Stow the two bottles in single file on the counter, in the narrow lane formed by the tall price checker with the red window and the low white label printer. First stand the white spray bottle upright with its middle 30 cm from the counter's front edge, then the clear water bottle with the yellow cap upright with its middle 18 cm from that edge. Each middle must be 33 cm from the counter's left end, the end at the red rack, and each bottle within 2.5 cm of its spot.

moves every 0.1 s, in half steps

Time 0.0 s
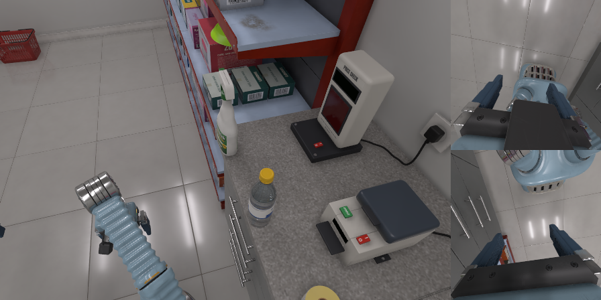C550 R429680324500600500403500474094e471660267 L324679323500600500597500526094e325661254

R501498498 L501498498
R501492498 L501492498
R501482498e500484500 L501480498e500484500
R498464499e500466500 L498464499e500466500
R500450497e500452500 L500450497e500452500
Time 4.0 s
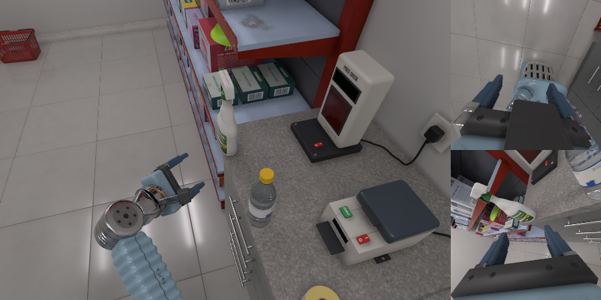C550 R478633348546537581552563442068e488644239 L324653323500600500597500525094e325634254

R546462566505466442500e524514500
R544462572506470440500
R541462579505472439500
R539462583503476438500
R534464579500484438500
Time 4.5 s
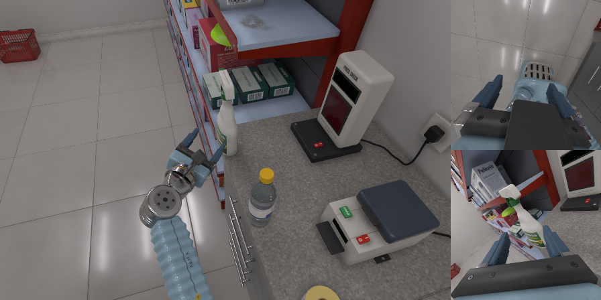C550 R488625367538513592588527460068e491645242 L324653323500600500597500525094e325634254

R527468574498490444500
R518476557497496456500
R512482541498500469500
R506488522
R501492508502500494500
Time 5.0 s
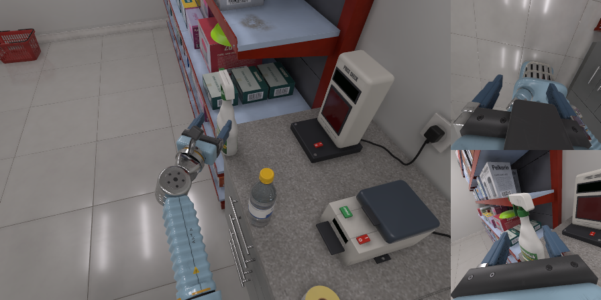C550 R491621379538504592592500462068e487641250 L324653323500600500597500525094e325634254

hold
hold
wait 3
R498494496
hold
hold
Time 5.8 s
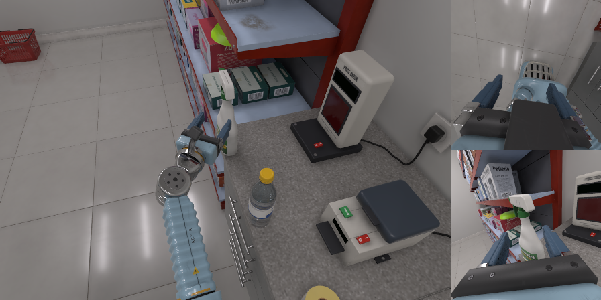C550 R491621379538503592592500462068e487641250 L324653323500600500597500525094e325634254

R500496497
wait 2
R505496514500500500494
R512496534
R523498564
R530498581500502500500
R531500580
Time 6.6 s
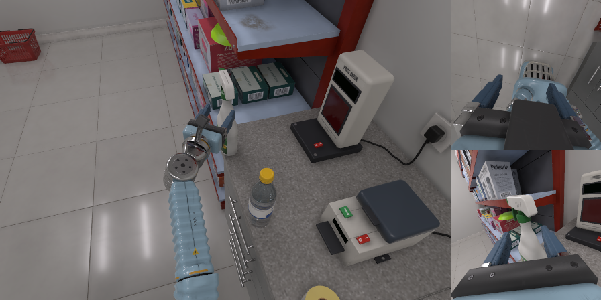C550 R495621390538504592592500462062e483638258 L324653323500600500597500525094e325634254

R526498566501502498485
R520496544
R512496531
R508496513
hold
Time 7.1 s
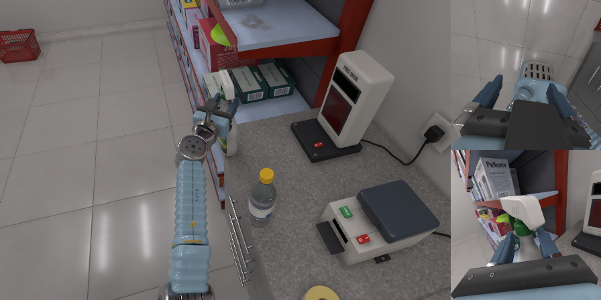C550 R500621401539503592592500461047e478636269 L324653323500600500597500525094e325634254

R500496497
R497496498500500500460
R498496499500500500460
R498496499502500501460
R500496497502500501469
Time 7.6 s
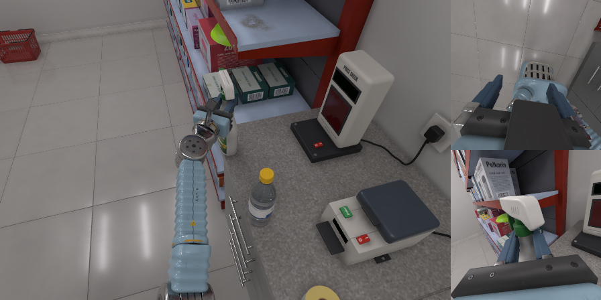C550 R500621401539503592592500461030e478636269 L324653323500600500597500525094e325634254

hold
R500488497
R500478497
R497466498
R496460495
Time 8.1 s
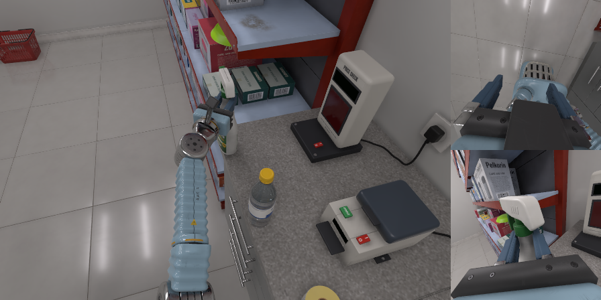C550 R500619401539504592592501461030e477636269 L325653323500600500597500525094e325634254

R498466496
hold
hold
hold
R509484484501502498500
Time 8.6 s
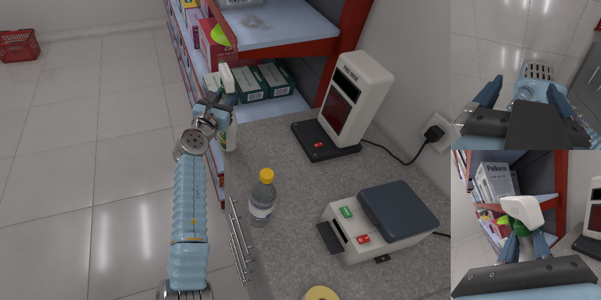C550 R500616401539504592592501461030e477636270 L325653323500600500597500525094e325634254

R524472470501506498500
R545460449503510500500
R561454433503514500500
R578450423503516500500
R585448421501516498500
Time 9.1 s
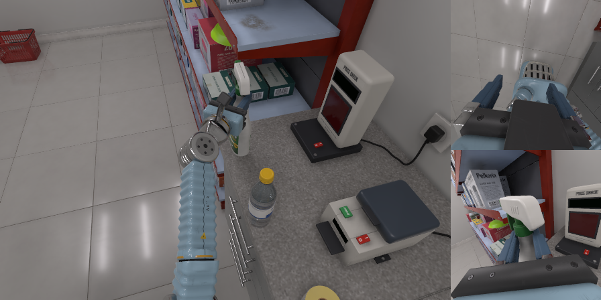C550 R512608389547503588588500453030e481637263 L325653323500600500597500525094e325634254

R589450422501516498500e523512472
R592450421502514501500
R597456425502514501500
R599462429503512500500
R604474435503512500500
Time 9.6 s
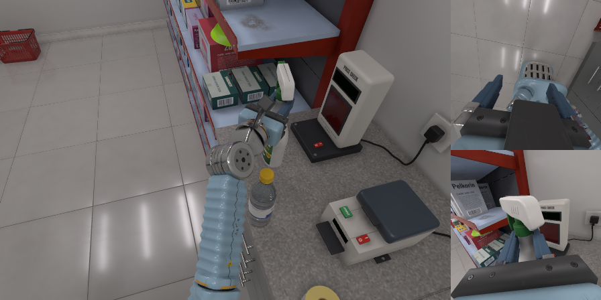C550 R535599372557504582582500443030e486639258 L325653323500600500597500525094e325634254

R609484439503510500500
R612502448501510498500
R612514455501510498500
R610532469500510500500
R605544478500510500500e531518508
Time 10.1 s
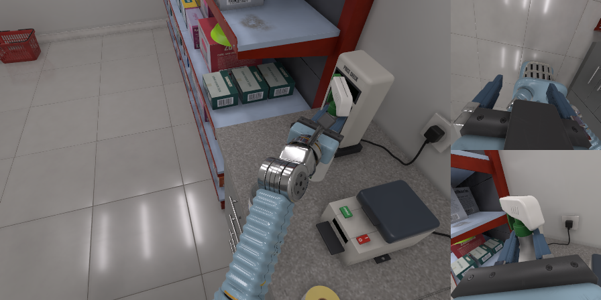C550 R563602360564503577577500436030e491642257 L325653323500600500597500525094e325634254

R600558489500510500500e531518512
R588564498500510500500e524516515
R562558503500508500500e511510515
R538548505501506498500e503502510
R515532503
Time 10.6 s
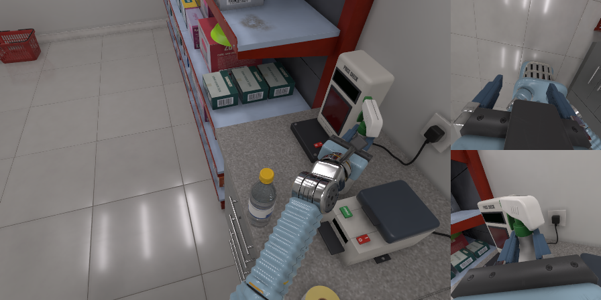C550 R583617360569503572572500431030e496645260 L325653323500600500597500525094e325634254

R503522500500502500500
R494514498
R494508498500500500532
R496502499
hold
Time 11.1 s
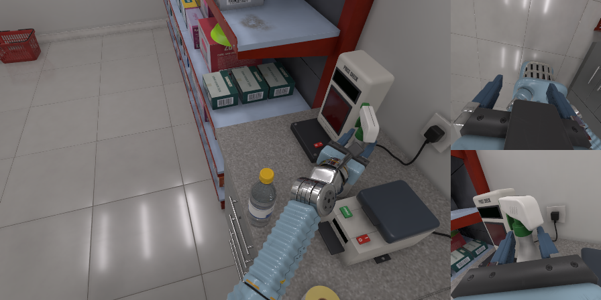C550 R583621360570503572572500430053e494644259 L324653323500600500597500525094e325634254

hold
hold
hold
hold
hold
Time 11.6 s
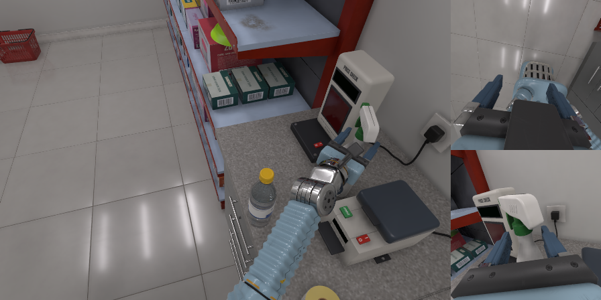C550 R584622360570503572572500430062e494644259 L324653323500600500597500525094e325634254

hold
R493494492
R488494486
R484494478
R479496467499498502500
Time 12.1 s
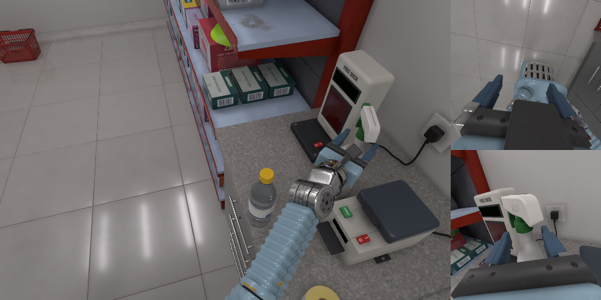C550 R582621358570503572572500430062e493643257 L324653323500600500597500525094e325634254

R469498448498496503500
R455496425496492505500
R439496411494490505500
R430496407494488505500
R422498411494490505500
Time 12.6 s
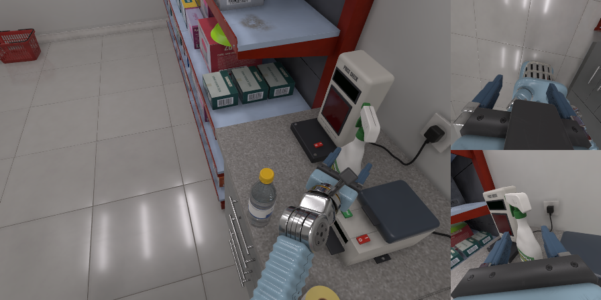C550 R570622342565508575575500434062e491647235 L324653323500600500597500525094e325634254

R418500413494490505500
R412500416494492505500
R410500417494494505500
R409500421
R407502424496500505500
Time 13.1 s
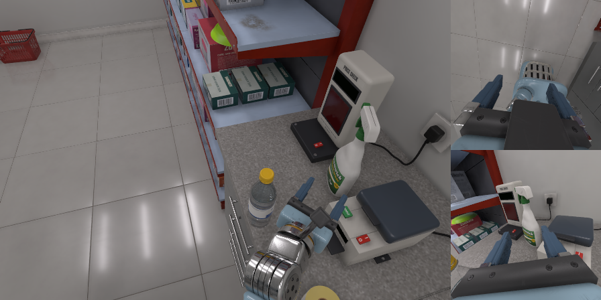C550 R550622322561513578579500438062e484654213 L324653323500600500597500525094e325634254

R405506430
R399510441498500503521
R395516463496500502500
R391522487495500504531
R395526512495498504500
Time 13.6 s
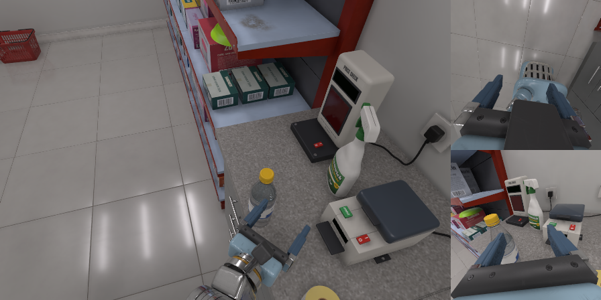C550 R525625310562516577578500437092e470658200 L324653323500600500597500525094e325634254

R404526527496498505500
R426522527496496505500
R446516523
R472508512
hold
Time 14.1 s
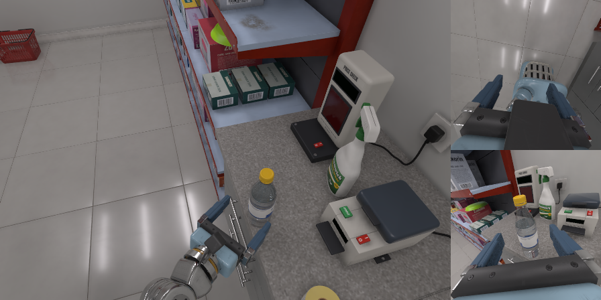C550 R509630315560519577579500438094e463656200 L324653323500600500597500525094e325634254

hold
hold
hold
R509504509
R517512520499502502500
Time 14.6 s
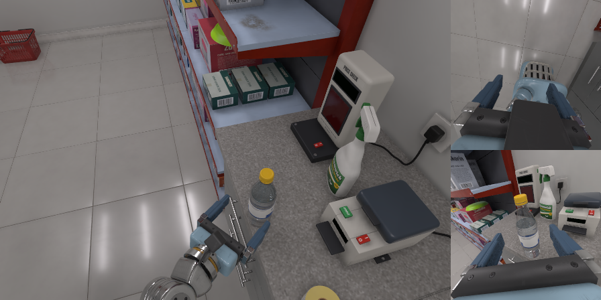C550 R509631316560519578579500439094e463656200 L324653323500600500597500525094e325634254

R529524538498508503500
R536532549498512503500
R543538556496512502500
R548538557496510502500
R542532548
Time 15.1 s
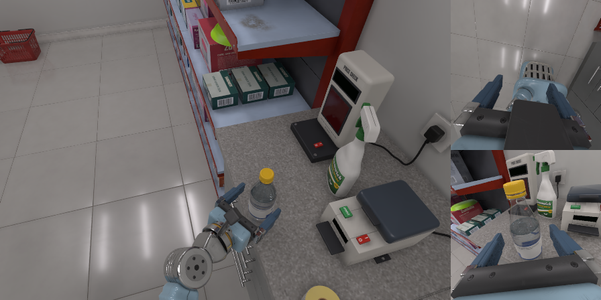C550 R519640329566523572574500432094e461646211 L324653323500600500597500525094e325634254

R532524538500502500485
R521514523
R514508515
R508502506
hold
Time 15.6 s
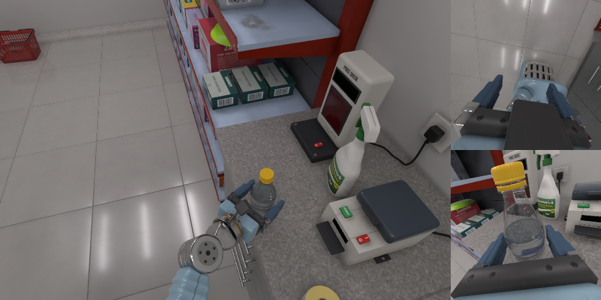C550 R523643334566523572573500432079e461642217 L324653323500600500597500525094e325634254

hold
R500496497500500500460
R498496499500500500460
R498496499500500500460
R498498499500500500490
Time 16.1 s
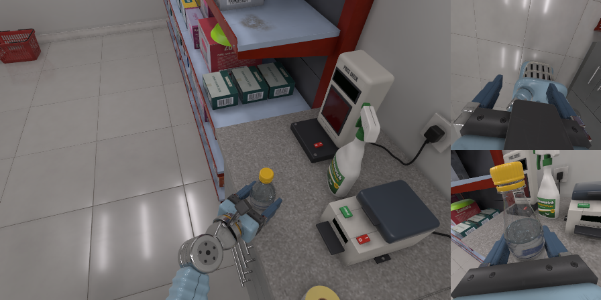C550 R523643334566523571573500432064e461642217 L324653323500600500597500525094e325634254

R500496497500500500490
R500490497500500500490
R500484497
R500474497
R500470497
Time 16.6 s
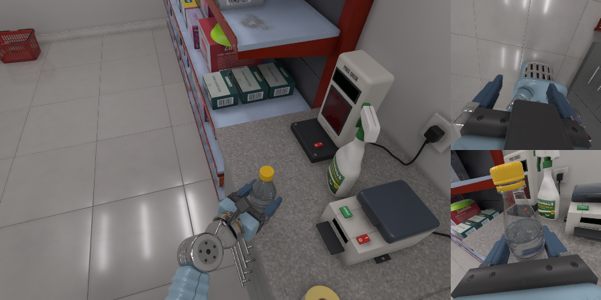C550 R523641334566523571573500432064e462642217 L324653323500600500597500525094e325634254

R500474497
hold
hold
hold
R512494507
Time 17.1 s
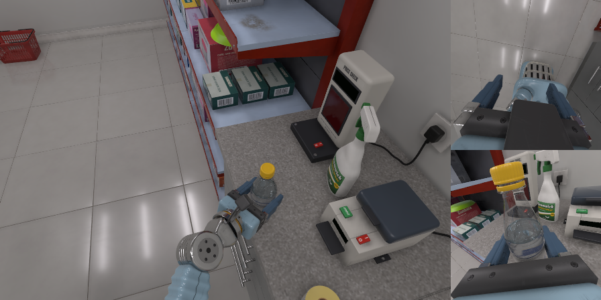C550 R523639334566523571573500432064e463642217 L324653323500600500597500525094e325634254

R530490517501504498500
R555486530501510498500
R572484540500516500500
R589486548502520501500
R597492551503524500500
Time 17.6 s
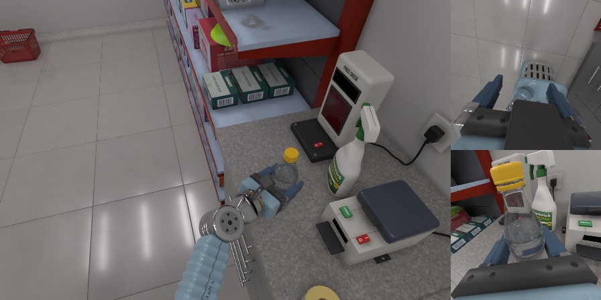C550 R540637344573523564566501424064e466637231 L324653323500600500597500525094e325634254

R593500548501522498500
R583508546501518498500
R564512534501512498500
R543514522501508498500
R521514508
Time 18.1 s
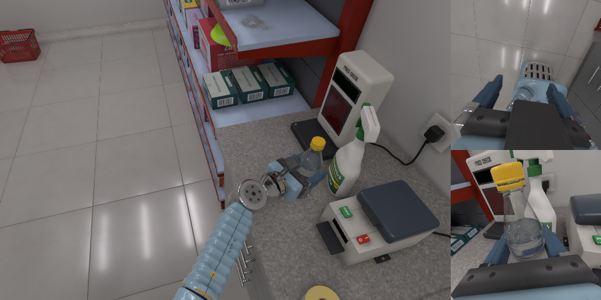C550 R556640354581522555556500417064e470633251 L325653323500600500597500525094e325634254

R506514502
R500512497
R500508497500500500530
hold
hold
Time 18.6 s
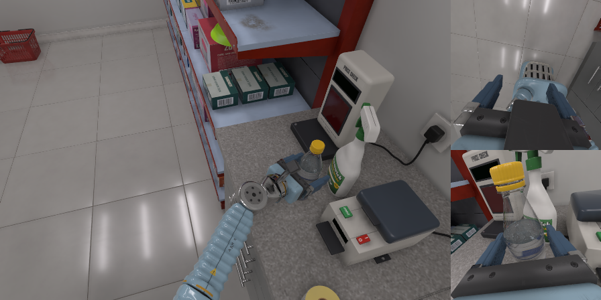C550 R557643354581522555556500417089e470633252 L324653323500600500597500525094e325634254

R498498499
hold
hold
R485492489
R469486478
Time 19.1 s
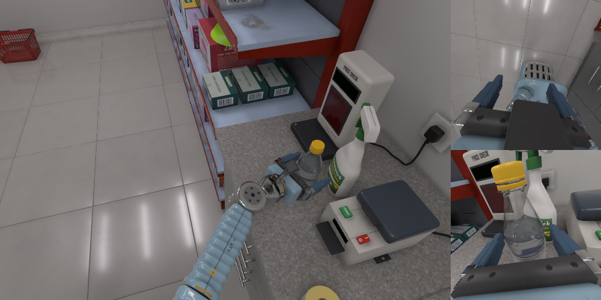C550 R555643353581522555556500417094e470633251 L325653323500600500597500525094e325634254

R445478460
R428472450
R418466443
R418466443
R431470452
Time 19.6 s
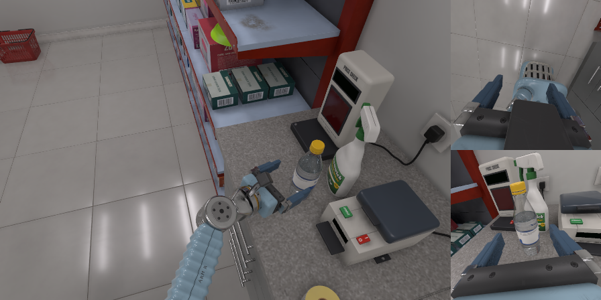C550 R538637341581522555556500417094e464635236 L324653323500600500597500525094e325634254

R450476466499500502500
R476486482
R491494491
hold
hold
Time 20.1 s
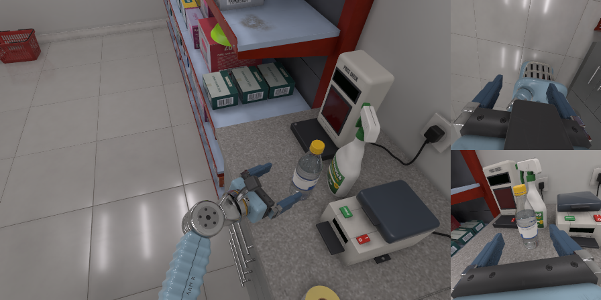C550 R533635338581523555556500417094e462636231 L324653323500600500597500525094e325634254

hold
hold
hold
hold
hold
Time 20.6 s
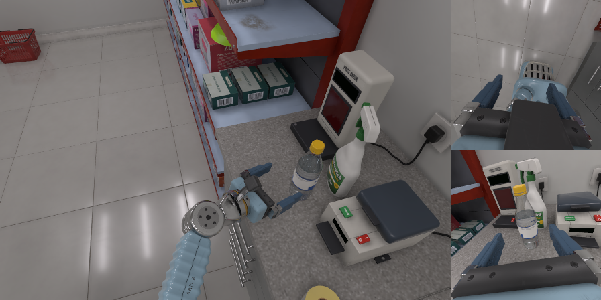C550 R533635338581523555556500417094e462636231 L324653323500600500597500525094e325634254

hold
hold
R500496497
done
